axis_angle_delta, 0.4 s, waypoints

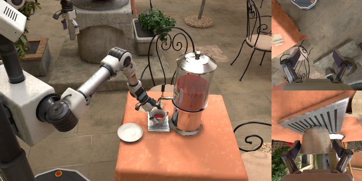R 618 -392 53, 18 -68 -71, 97 25 0, 96. L 564 248 444, 0 0 -100, 0 100 0, 96. Camera -323 -917 1082, 63 48 -61, 61 -80 1

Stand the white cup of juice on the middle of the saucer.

right position: 0.0 -0.1 -0.3; rotation: -0.21 -0.43 0.88 0.2
left position: 0.0 0.0 0.0
